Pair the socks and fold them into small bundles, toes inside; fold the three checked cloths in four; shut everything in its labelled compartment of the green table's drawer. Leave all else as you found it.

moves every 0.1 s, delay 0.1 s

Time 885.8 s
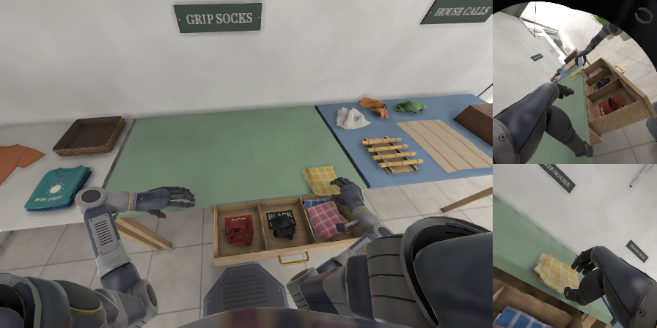C552 R596661339493574567492433574041t515519624i521574625m504575625r488575621l472577609e539633250 L437644310541591510412542478096t515518620i521392623m504388622r488387618l472390598e430632243

hold
hold
R500502499
R500504498
R500506497
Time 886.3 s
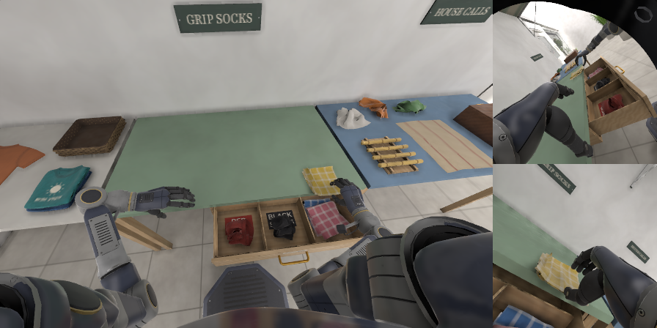C552 R596662339492574567492433574041t515519624i521574625m504575625r488575621l472577609e540634249 L437644310541591510412542479096t515518620i521392623m504388622r488387618l472390598e430632243

R499507497
R499508498
R499509499e499500503
R500509501e501500503
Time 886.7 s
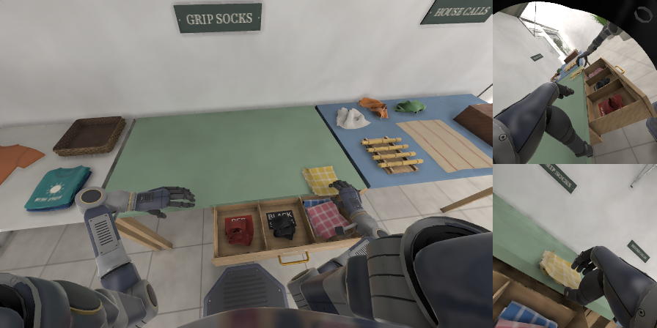C552 R596665338492574567492433574041t515519624i521574625m504575625r488575621l472577609e540633250 L437644310541591510412542479096t515518620i521392623m504388622r488387618l472390598e430632243

R500509502
R499507504
R499505506
R499502507
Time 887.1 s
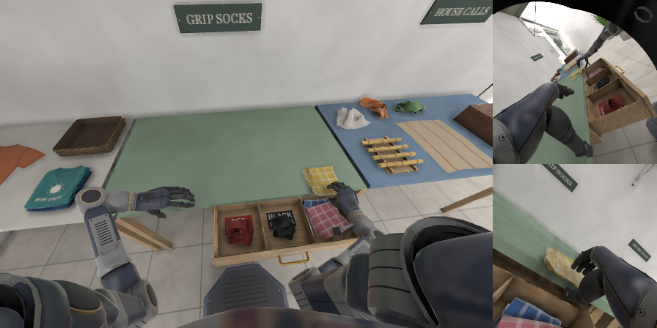C552 R596669340492574567492433574041t515519624i521574625m504575625r488575621l472577609e541634250 L437644310541591510412542479096t515518620i521392623m504388622r488387618l472390598e430632243

R499500507
R499500507
R500499505
R500499502
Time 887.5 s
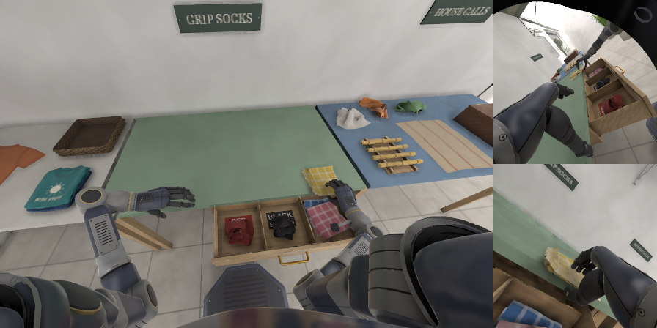C552 R595670343492574566492433574041t515519624i521574625m504575625r488575621l472577609e544634248 L437644310541591510412542479096t515518620i521392623m504388622r488387618l472390598e430632243

hold
hold
Rt500504500i500496500m500496500r500496500l500496500
R500499498r500495500
R500500497t500504500i500496500m500496500r500495500l500495500
